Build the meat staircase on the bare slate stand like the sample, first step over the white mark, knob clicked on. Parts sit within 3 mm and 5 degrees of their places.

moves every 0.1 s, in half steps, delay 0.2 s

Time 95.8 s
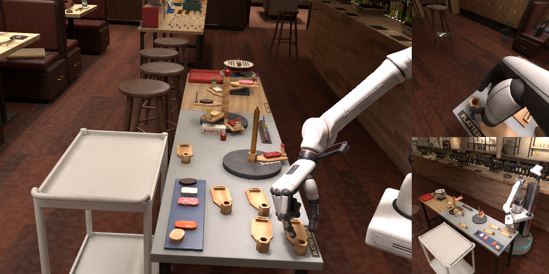C523 R578679516522589460412501452026t521533676i522600678m509562605r486557594l470555585e668556564

hold
hold
hold
hold
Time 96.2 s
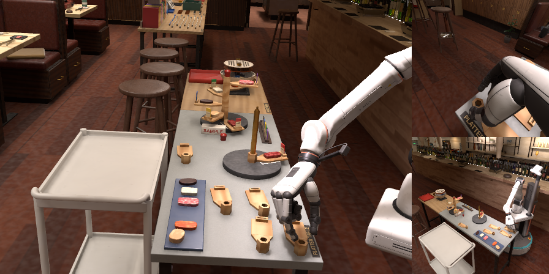C523 R578679516522589459412500452026t521533676i522600678m509562605r486557594l470555585e667556564

hold
R503500502
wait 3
R500516500
R500534500500498500500
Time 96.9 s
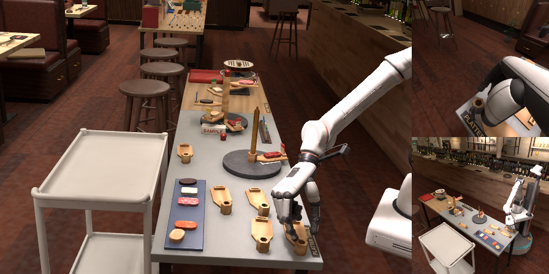C523 R578680516522588459412500452026t521533676i522600678m509562605r486557594l470555585e667556564

R502540501
R500532503t500502500i499497500
R500522503t500505500i499495500
R502514501i500495500
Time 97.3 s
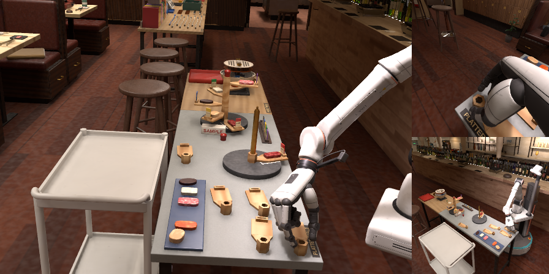C523 R578686515523588459413500451026t521533676i522600678m509562605r486557594l470555585e661557564

Rt500504500i500494500m500500501
Rt500504500i500494500
R502498501i500494500
Rt500504500i500494500
